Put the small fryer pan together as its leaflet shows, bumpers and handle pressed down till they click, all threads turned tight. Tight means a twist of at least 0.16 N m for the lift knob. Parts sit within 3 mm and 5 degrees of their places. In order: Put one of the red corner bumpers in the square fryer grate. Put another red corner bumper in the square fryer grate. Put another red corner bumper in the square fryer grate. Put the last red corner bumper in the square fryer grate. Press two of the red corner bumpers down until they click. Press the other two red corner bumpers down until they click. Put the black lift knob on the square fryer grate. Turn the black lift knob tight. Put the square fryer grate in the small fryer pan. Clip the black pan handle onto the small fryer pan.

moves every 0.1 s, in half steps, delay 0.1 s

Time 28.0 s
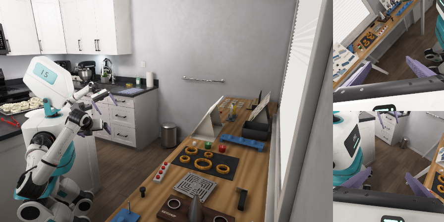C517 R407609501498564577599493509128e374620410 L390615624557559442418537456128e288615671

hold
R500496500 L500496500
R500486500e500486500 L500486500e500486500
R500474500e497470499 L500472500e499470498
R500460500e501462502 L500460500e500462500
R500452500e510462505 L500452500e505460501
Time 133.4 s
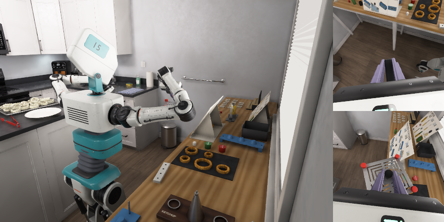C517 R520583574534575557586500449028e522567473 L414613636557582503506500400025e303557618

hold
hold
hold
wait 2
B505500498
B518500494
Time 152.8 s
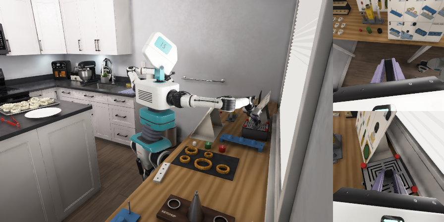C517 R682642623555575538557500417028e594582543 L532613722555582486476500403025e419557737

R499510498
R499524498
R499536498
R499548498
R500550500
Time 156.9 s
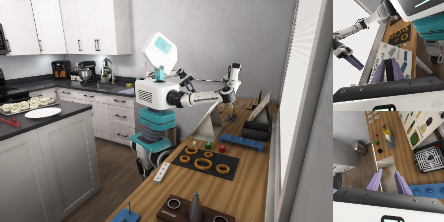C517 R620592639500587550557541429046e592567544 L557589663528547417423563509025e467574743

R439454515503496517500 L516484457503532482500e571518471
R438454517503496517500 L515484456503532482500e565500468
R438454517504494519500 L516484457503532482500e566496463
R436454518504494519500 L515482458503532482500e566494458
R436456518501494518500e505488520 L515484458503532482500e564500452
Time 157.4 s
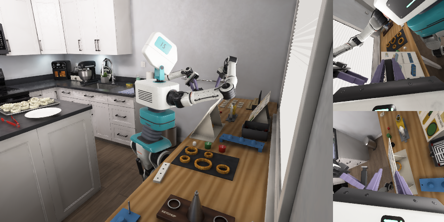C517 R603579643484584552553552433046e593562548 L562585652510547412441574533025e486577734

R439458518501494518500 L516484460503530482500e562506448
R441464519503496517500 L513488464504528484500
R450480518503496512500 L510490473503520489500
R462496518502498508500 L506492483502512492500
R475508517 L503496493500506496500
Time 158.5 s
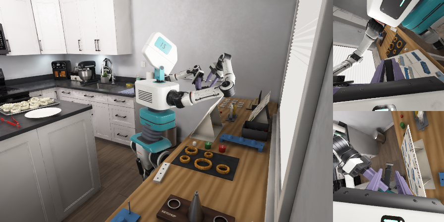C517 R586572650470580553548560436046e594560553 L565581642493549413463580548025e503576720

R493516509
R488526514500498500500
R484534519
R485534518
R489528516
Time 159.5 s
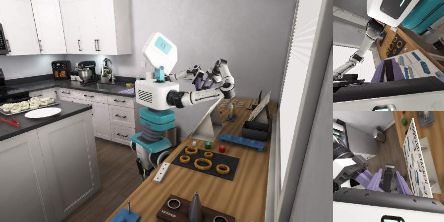C517 R581582656470580553548560436046e595563554 L565581642494549413463580548025e503576720

R500500500500500500460
R500500500500500500460
hold
R500500500500500500470
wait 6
L500500500500500500521
hold
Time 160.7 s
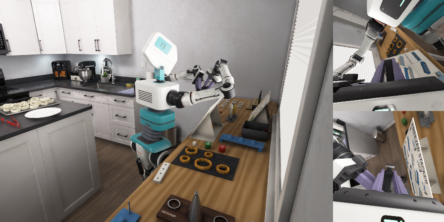C517 R581583656470579553548560436029e595563554 L565581642493549413463580548025e503576720

hold
hold
hold
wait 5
L498496504
L493488511
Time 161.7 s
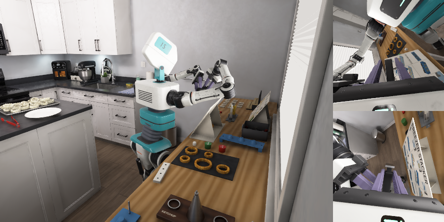C517 R581583656470580553548560436029e595563554 L565581642493549413463580548046e503576720

L482478525
L471466541
R507498496498502501500 L464458557
R518498491496506500500 L463456567
R539496484493514500500 L463460574e467478527
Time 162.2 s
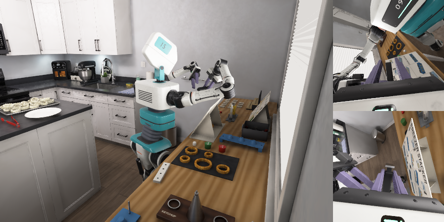C517 R582582656470580552547560435029e595563554 L559573652494549413463580548046e498574725

R563492474487522498500 L465462577
R583490467483526499500 L469470565
R589492465482528497500e495478508 L480480545
R591498464482528497500 L489490525
R591510464483528499500
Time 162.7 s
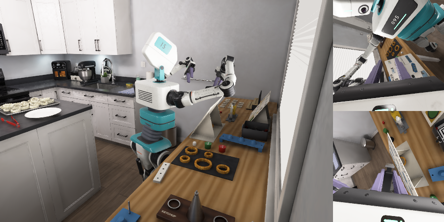C517 R602581648482587547532550419029e594560554 L551565669494549413463580547046e490570730

R588526468483528499500
R588542472483526499500
R588550475485524498500 L500500500
R589554474486524497500
R585554475486524497500
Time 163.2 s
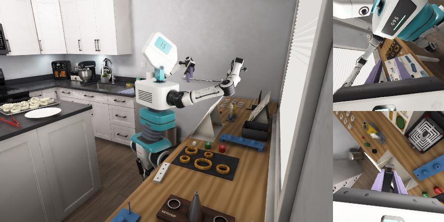C517 R626590640493593536511536408029e595559558 L550565669494549413463580548046e490569730

R581554475485524498500
R569556482483524499500
R552560490482526497500e507502526
R537564496482528497500e504502523
R524564502484530496500
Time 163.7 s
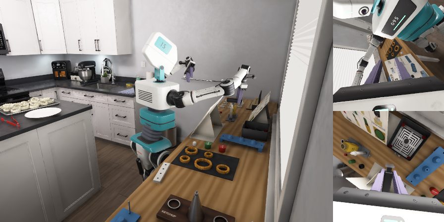C517 R644606635501598522489522403029e597561564 L551565669493549413463580548046e490569730

R520566502482530497500
R518566503482528497500
R518566503483528499500
R518566503483528499500
R515566502486524499500
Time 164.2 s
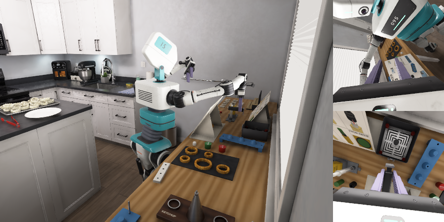C517 R650624636507600504463506407029e599564573 L550565669494549413463580548046e490569730

R510564501490518499500
R504554500495510499500
R502536499
R500520500
hold
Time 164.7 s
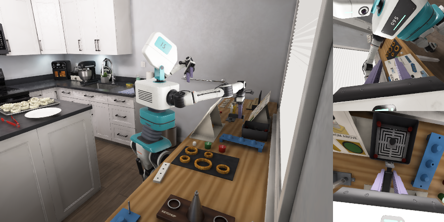C517 R652638636507600496453500412029e601569580 L550565669494549413463580548046e490569730

hold
hold
hold
R500508500
R500518500
R500520500
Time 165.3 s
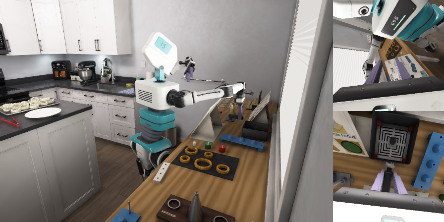C517 R652640636507600496453500412029e601570580 L550565669494549413463580548046e490569730

R500514500
R503508498
R507504496
R505506497
R502508499
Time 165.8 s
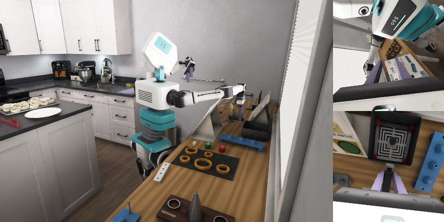C517 R653643636507600496453500412029e601572580 L550565669493549413463580548046e490569730

R500510500
R500510500
R500508500
hold
hold
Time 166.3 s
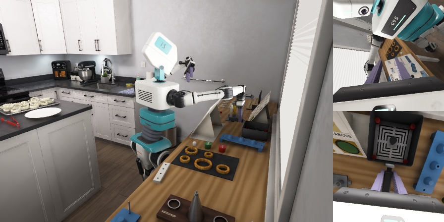C517 R653646636507600496453500412029e601573580 L550565669494549413463580548046e490569730

hold
R500510500
R500522500
R500540500
R500550500
R500548500
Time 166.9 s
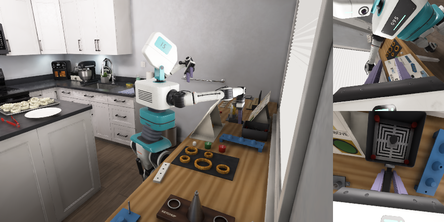C517 R653651636507600496453500412029e601575580 L550565669494549413463580548046e490569730

R501540502
R500528500
R500526500
R500528500 L505502501500500500500
hold
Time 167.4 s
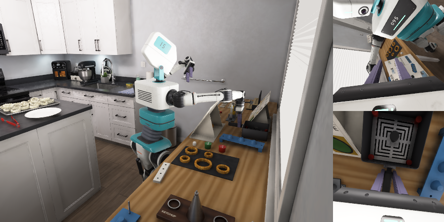C517 R652657636508600496452500412029e602578581 L550565669494549413463580548046e490569731

hold
R502520499
R502512499
R502506499
R500500500499500498525
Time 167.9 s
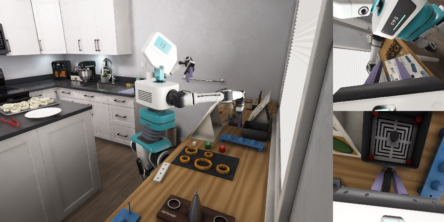C517 R653657636507600497452500412029e602578580 L550565669494549413463580548046e490569731

R501498502
hold
hold
hold
hold
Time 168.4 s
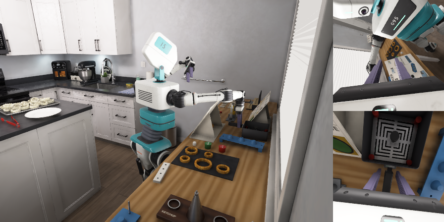C517 R653657636508600496452500412054e602578580 L550565669494549413463580548046e490569731

R502498499
R500488500
R499472498
R500452493499496498500e499470494
R500440488497492495500
R499440479497484488500
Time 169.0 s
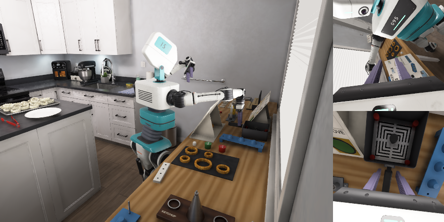C517 R653651635509600496453500412054e601575579 L550565669494549413463580548046e490569731

R499446468494478483500
R500452461495474480500
R498454462494472478500
R498454462494472478500
R498454462494472478500
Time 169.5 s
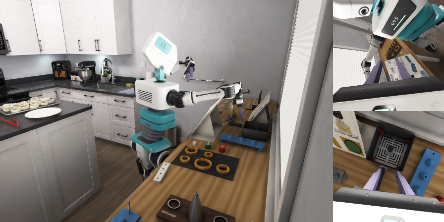C517 R653636627526596496473503404054e599567564 L550565669494549413463580548046e490569730

R501456462492472479500
R500460465493476481500
R499470475495482484500
R500480484497488490500
hold
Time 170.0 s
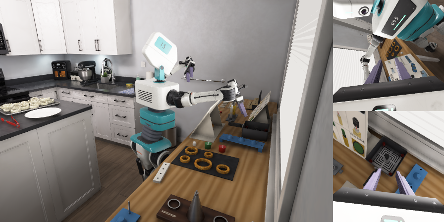C517 R652625618545589499497501400054e594567548 L550565669494549413463580548046e490569730

hold
hold
R500500500500500500500
hold
hold
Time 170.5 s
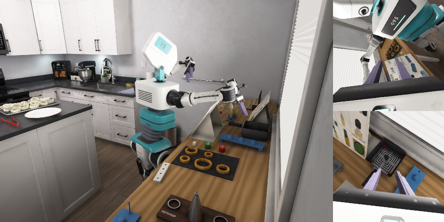C517 R653624617547588500499500400054e594567547 L550565669494549413463580548046e490569731

hold
hold
hold
hold
hold
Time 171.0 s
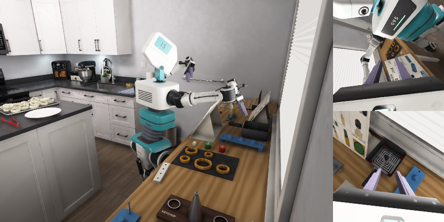C517 R653624617547588500499500400054e594567547 L550565669494549413463580548046e490569730

done
